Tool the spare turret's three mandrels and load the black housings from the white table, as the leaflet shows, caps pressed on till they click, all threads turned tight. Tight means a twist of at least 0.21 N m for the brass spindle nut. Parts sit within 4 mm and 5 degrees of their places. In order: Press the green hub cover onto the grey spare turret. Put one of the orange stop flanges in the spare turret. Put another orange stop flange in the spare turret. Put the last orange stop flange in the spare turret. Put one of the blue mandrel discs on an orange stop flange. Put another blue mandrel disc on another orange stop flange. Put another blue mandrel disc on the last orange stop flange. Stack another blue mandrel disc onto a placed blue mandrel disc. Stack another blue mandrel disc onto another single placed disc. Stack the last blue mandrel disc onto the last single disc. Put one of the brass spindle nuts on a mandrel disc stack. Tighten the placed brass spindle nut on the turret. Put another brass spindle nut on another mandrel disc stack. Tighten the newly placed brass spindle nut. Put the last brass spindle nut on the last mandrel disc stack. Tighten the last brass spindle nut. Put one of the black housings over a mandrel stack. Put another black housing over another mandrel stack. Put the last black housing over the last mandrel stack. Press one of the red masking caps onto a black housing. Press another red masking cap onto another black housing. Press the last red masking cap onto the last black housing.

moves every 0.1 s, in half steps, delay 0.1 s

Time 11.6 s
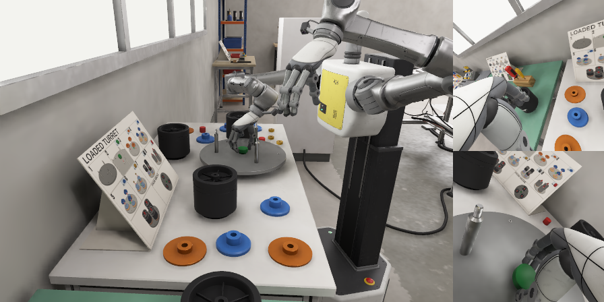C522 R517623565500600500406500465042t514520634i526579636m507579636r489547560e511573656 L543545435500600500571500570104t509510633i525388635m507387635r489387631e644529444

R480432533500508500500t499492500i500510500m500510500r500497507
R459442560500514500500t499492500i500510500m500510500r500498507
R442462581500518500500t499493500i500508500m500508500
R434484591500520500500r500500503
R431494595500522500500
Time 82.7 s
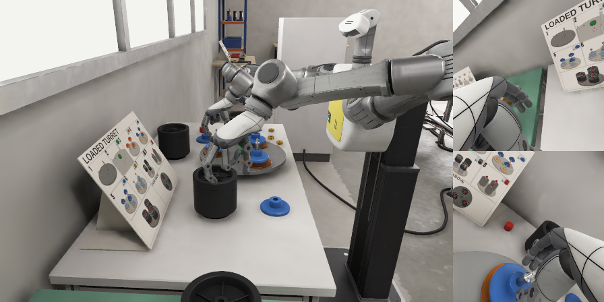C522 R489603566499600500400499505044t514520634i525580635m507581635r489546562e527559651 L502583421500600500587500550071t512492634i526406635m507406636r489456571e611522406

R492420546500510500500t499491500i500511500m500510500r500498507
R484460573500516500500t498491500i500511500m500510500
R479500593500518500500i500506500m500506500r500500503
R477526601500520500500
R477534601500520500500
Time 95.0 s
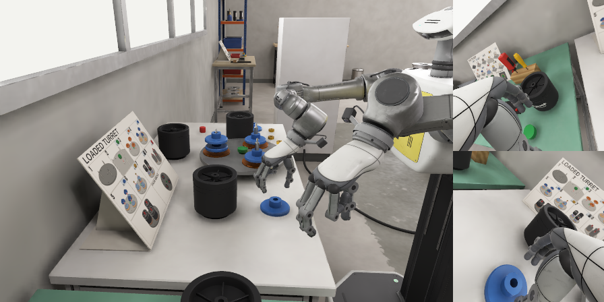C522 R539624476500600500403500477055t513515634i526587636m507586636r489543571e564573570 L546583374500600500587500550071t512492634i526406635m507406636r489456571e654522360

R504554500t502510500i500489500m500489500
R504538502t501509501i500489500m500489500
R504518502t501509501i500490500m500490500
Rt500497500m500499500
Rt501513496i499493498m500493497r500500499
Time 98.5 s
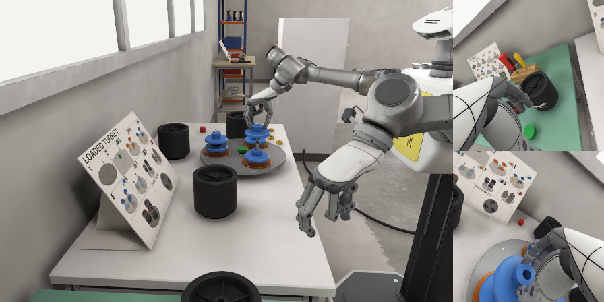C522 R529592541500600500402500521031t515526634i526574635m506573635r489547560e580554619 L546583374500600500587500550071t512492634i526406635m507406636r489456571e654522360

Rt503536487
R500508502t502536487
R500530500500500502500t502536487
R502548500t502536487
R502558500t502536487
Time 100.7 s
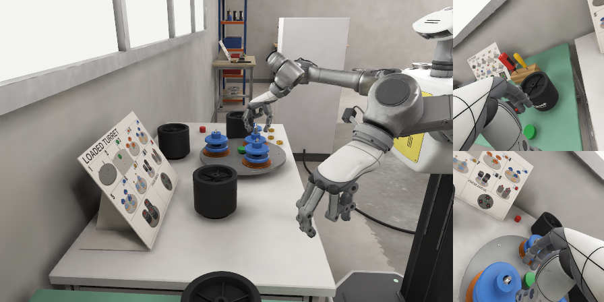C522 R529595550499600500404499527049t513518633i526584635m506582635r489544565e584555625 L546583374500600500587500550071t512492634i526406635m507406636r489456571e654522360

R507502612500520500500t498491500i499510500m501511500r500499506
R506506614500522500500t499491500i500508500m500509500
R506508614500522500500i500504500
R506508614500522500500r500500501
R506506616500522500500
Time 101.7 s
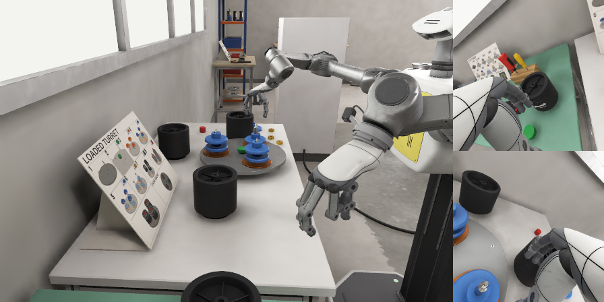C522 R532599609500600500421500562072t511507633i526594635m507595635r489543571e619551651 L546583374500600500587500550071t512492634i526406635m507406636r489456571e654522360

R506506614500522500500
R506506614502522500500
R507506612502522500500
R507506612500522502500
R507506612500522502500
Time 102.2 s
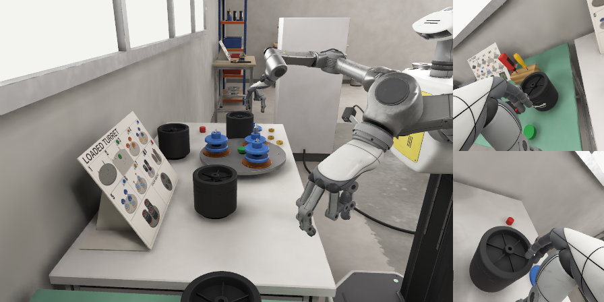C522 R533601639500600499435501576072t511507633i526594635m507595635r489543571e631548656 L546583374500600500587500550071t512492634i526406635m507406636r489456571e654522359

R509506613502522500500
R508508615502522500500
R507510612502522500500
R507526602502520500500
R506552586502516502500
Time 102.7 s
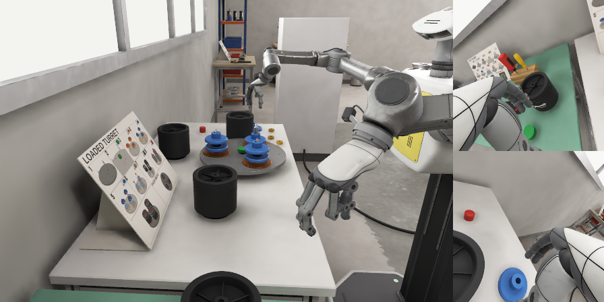C522 R535604668501600499451501587072t511507633i526594635m507595635r489543571e635548657 L546583374500600500587500550071t512492634i526406635m507406636r489456571e654522359

R505568560502510502500
R503562528502506500500
R502542506
R502520498
R502502498
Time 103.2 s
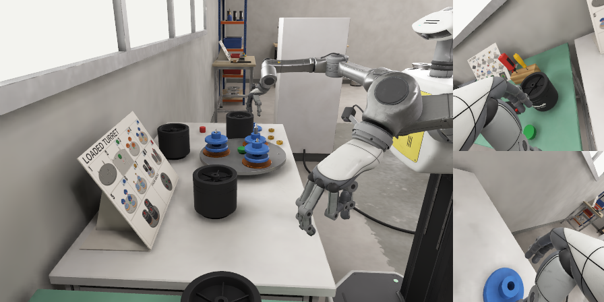C522 R535617676501600500456500590072t511507633i526594635m507595635r489543571e634553657 L546583374500600500587500550071t512492634i526406635m507406636r489456571e654522359

hold
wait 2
R502498498
R502498496
R502498496
hold
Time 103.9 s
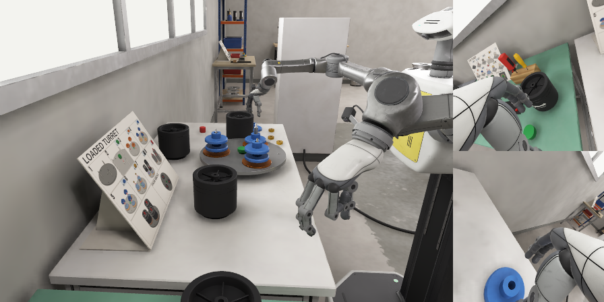C522 R535617676500600500456500590072t511507633i526594635m507595635r489543571e634553657 L546583374500600500587500550071t512492634i526406635m507406636r489456571e654522359

hold
hold
R502518500t501505500i500496500m500497500
R500540500t501509500i500493500m500493500
R500556500500500502500t502511501i500490500m500490500
R500560500t502511501i500489500m500489500
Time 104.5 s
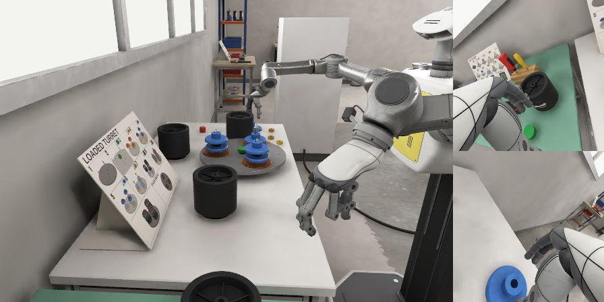C522 R535623676500600500456500590060t512513634i526589635m507590635r489543571e633556657 L546583374500600500587500550071t512492634i526406635m507406636r489456571e654522359

R502552500t502510500i500489500m500489500
R504538500t502509500i500489500m500489500
R502520498t502509500i500490500m500490500
Rt500498500i500499500m500496500
Rt501512497i499496499m500495498r500500499
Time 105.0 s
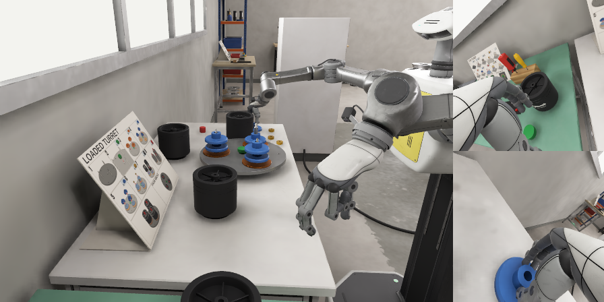C522 R535633676500600500456500590034t514524635i526574636m507575636r489543571e632560657 L546583374500600500587500550071t512492634i526406635m507406636r489456571e654522359

Rt502527492i498489497m500489495r500500497
R502500500t504537487i498484495m499484493
Rt503535487r500500497
Rt503534488i498483495m500483494r500500497
Rt502525493i498487497m500486496r500500497
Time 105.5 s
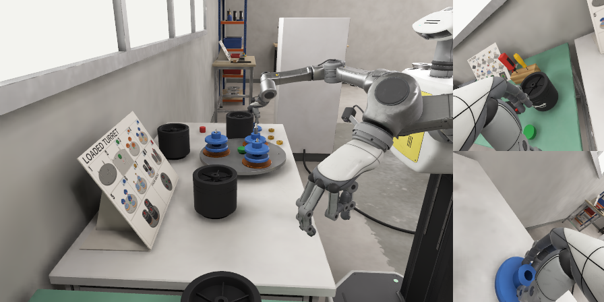C522 R535633676500600500456500590031t515527634i526573635m506575635r489543567e632560657 L546583374500600500587500550071t512492634i526406635m507406636r489456571e654522359

Rt502525493r500500497
R502494500t502528491i498486496m500485495r500501497
R504474496500498500500t502526492i499487496m500486495r500501497
R509448488t502526492
R520438459500492500500t502528491i498486496r500501498
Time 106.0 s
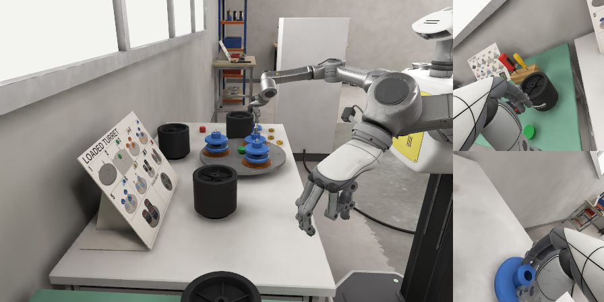C522 R536629675500600500455500589032t515526634i526573635m507575635r489544562e633557657 L546583375500600500587500550071t512492634i526406635m507406636r489456571e654522359

R533440430500488500500t502528491
R540448412500486500500t503532490i497485496m499484494r500501499
R542454408498484500500t503535488i498483495m499482493r500502499
R541458406498484498500t503537486i498481494m499481492
R539458406498484498500t503536486
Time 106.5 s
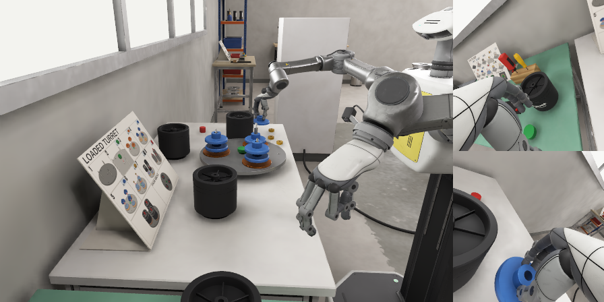C522 R545616654499600501444499583031t515527634i526573635m506575635r489547560e642547658 L546583374500600500587500550071t512492634i526406635m507406636r489456571e654522359

R531456403498482498500t503536486
R525454403498482498500t503536486
R513454401498482498500t503536486
R501454400498482500500t503536486
R489454399500482500500t503536486
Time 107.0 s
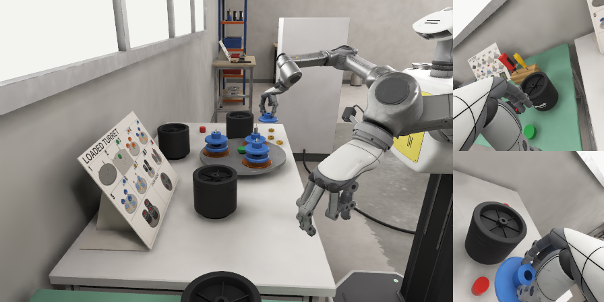C522 R550605629499600500432499573031t515527634i527573635m506575635r489547560e641545658 L546583374500600500587500550071t512492634i526406635m507406636r489456571e654522359

R479454403500482500500t503536486
R469454404498484498500t503536486
R460456408498484498500t503536486
R454456410500484500500t503536487
R454458412500484500500t503536487
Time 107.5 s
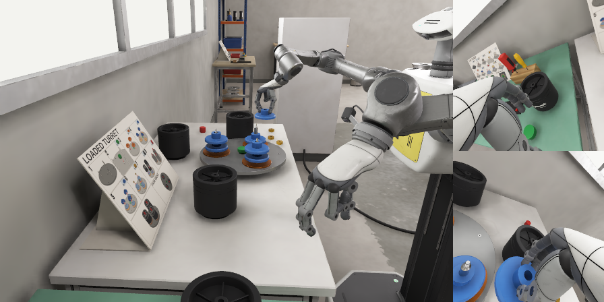C522 R540594605500600500422500562031t515527634i527573635m506574635r489547560e621549652 L546583374500600500587500550071t512492634i526406635m507406636r489456571e654522359

R454462414500484500500t503536486
R458472420500484502500t503536486
R471498445500490502500t503536486
R487522473498494500500t503536487
R498522494t503536487
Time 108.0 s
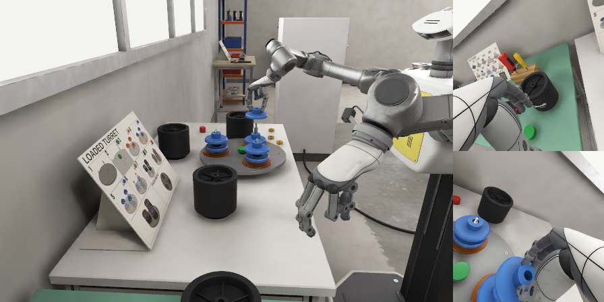C522 R531591588500600500416500554031t515527634i527573635m506574635r489547560e605552644 L546583374500600500587500550071t512492634i526406635m507406636r489456571e654522360

Rt503536487
R504500502500500502500t503536487
Rt503536487
R502502500t503536487
R502520500t503536486
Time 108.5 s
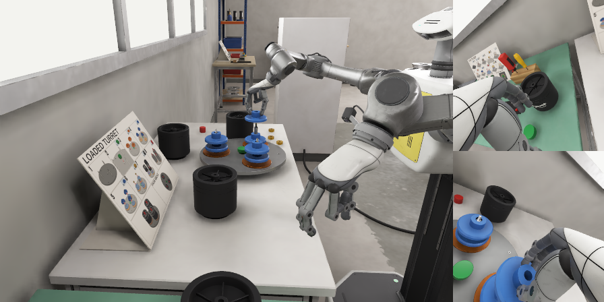C522 R531592588500600500415500553031t515527634i527573635m506574635r489547560e605553644 L546583374500600500587500550071t512492634i526406635m507406636r489456571e654522360

R504542500502500502500t503536486
R504556500t502536487
R504560500t502536487
R502554500t502536486
R502544500t502536487
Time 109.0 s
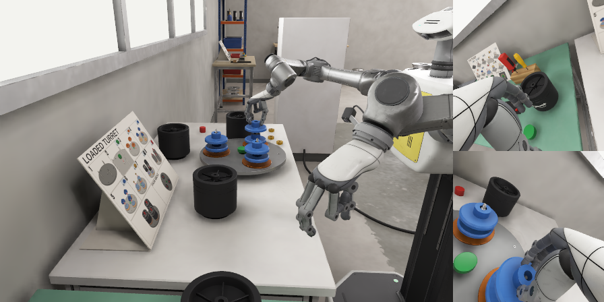C522 R531606587499600501415499553031t515527634i527573635m506574635r489547560e605559644 L546583374500600500587500550071t512492634i526406635m507406636r489456571e654522360

R502522502t502536487m500481493
R502508500t502536486
Rt502536486i496481494
Rt502536487
Rt501528491i498486496m500486495
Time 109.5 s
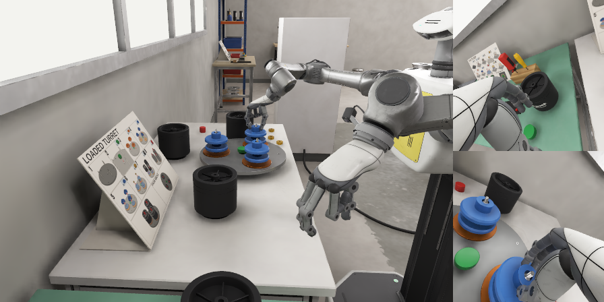C522 R531608587499600501415498553031t515526634i526573635m506575635r489547560e605560644 L546583374500600500587500550071t512492634i526406635m507406636r489456571e654522359

R502502502t500510498i500495499m500495499
R502498502t500499500i501500500m500501500
R502496500i500501500
R502490500i500501500m500501500
R502468500t500501500i500501500m500501500
R504444504t500499500i500503500m500503500
R515438525500502500500t499495500i500506500m500506500r500498503
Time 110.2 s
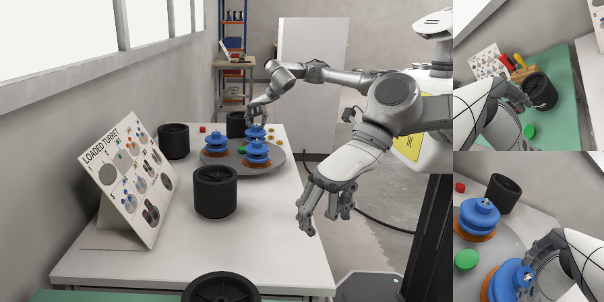C522 R531604587499600501415499553036t514524634i526575636m506577636r489547560e605557644 L546583374500600500587500550071t512492634i526406635m507406636r489456571e654522360

R526448549500504500500t499492500i500509500m500509500r500497507
R534478574500506500500t499491500i500510500m500510500r500497507
R542506588500508498500t499492500i499509500m500508500r500499506
R545522594498510498500t499495500m500504500r500500504
R545524594498508500500r500500503
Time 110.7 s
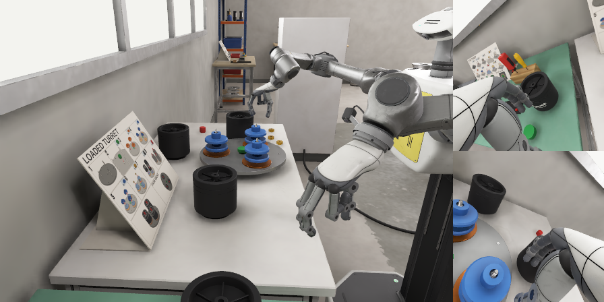C522 R539598603499600501418499557060t512513634i526588636m506590636r489544569e623550653 L546583374500600500587500550071t512492634i526406635m507406636r489456571e654522360

R545524594500508500500
R546524592500508500500
R544528592500508500500r500500501
R542534588500508500500
R535554572500508500500
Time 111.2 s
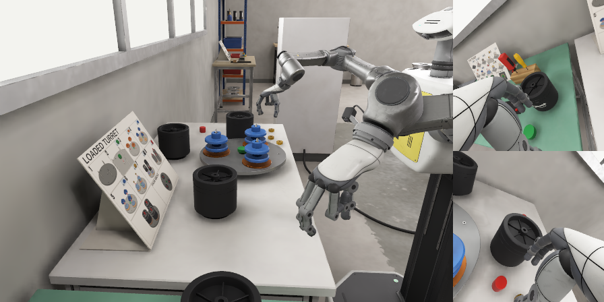C522 R550605627499600500422499563062t512512634i525590636m506590636r489544571e646543658 L546583374500600500587500550071t512492634i526406635m507406636r489456571e654522359

R526570551
R513566527500502500500
R505550512
R504526502
hold
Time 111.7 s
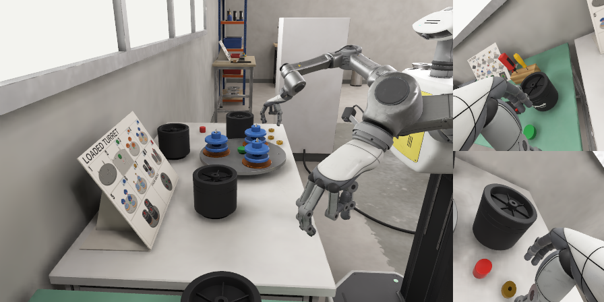C522 R554620637500600500424500565062t512512634i525590636m506590636r489544572e649544659 L546583374500600500587500550071t512492634i526406635m507406636r489456571e654522359

hold
hold
R502520500t500502500i500499500m500498500
R502542500t501505500i500495500m500494500
R504558500t501508500i500492500m500491500
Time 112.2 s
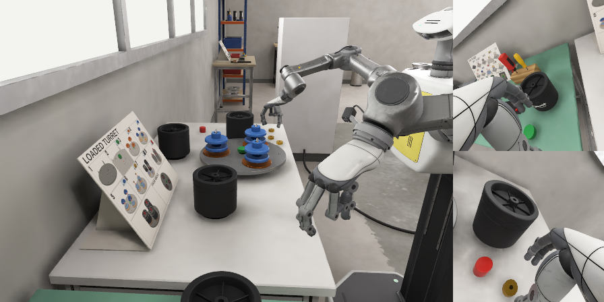C522 R554623637500600500424499565060t512513634i525589636m506589636r489544572e648546659 L546583374500600500587500550071t512492634i526406635m507406636r489456571e654522359

R504560500t502510500i500490500m500490500
R504552500t502511500i500489500m500490500
R502538498t502510500i500489500m500490500
R502518498t502509500i500489500m500489500
R502506498t502509500i500494500m500494500
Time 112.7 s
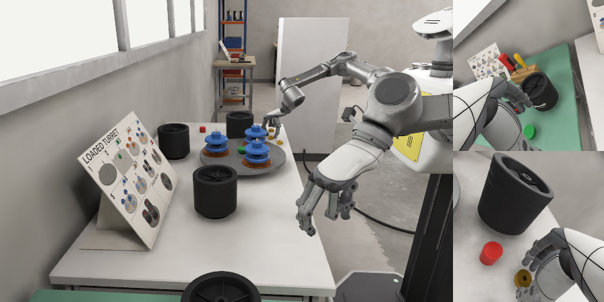C522 R555637637500600500424500565029t515527634i525573636m506573636r489544572e645552659 L546583374500600500587500550071t512492634i526406635m507406636r489456571e654522359

Rt500499500i500498500m500498500
Rt501513496i499493497m500493496r500500498
R502500500t503527490i498486495m500486493r500500497
Rt504537485i498482493m499482491r500500497
Rt504536485r500500497
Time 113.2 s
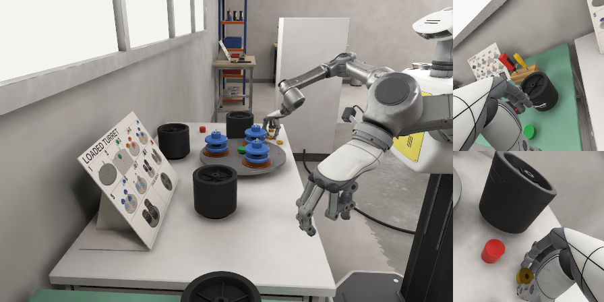C522 R555637637500600500424500565023t515530634i526569635m506570635r489544569e645552659 L546583374500600500587500550071t512492634i526406635m507406636r489456571e654522359

Rt504536485i497482493m500482492r500500497
Rt504535486i496482494r500500497
R502492500t504535486m500481492r500500497
R502470500t504534486m499482492r500501497
R500440496t503533487i497483494m499483493r500501497
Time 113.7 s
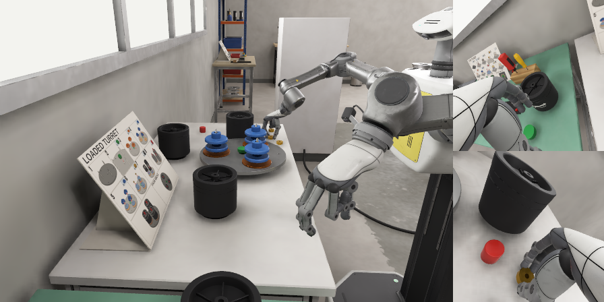C522 R555635637500600500424499565022t515531634i526568635m506570635r489544564e646551659 L546583374500600500587500550071t512492634i526406635m507406636r489456571e654522359

R497414486500496500500t503531488i497484494r500501497
R489400473500488500500t503530489i497485495m500484494
R480404455500480498500t503529490m500485494r500501498e492476496
R471416439500474500500t503528490i498486495r499502499e476490495
R466430424498470500500t502527490e462502494
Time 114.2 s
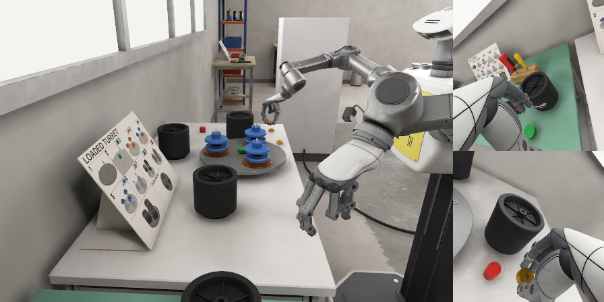C522 R550612628500600501417499555023t515530634i526569635m507570636r489546560e645544658 L546583374500600500587500550071t512492634i526406635m507406636r489456571e654522359

R462442416498464500500t502527491
R460448412500462500500t502527491
R458448410500462500500t502528490
R460448412498464500500t503528490
R460450412498462500500t503528490
